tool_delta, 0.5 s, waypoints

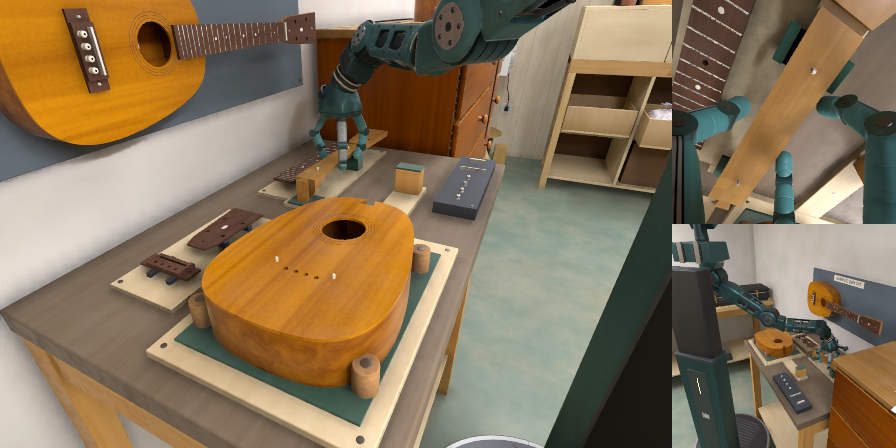R 6 293 821, 0 100 0, 89 0 -45, 69, tips 0 -43 152, 37 21 153, -37 21 153. Base. Camera 343, -1 50 87, 100 2 0

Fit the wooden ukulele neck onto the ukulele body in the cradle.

R500500500500500500479t500507499i490494500m509494500 B500500500
